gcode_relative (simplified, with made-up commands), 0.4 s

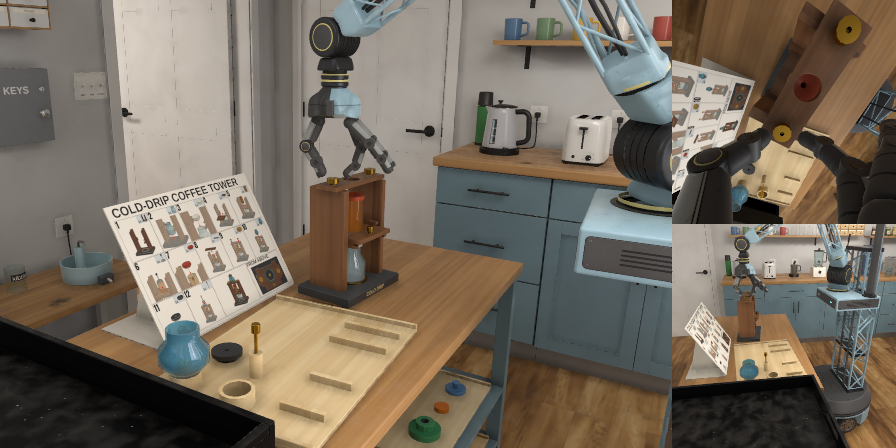R 702 90 1109, -1 0 -100, -95 -31 1, 36, tips 0 -30 176, 30 121 160, 0 29 178, -30 121 160. Camera 105 1268 1358, 43 -86 -28, -89 -45 1

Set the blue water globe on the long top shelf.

G91 G1 X0.4 Y0.2 Z23.9 A0.0 B0.0 C0.0 S36.0
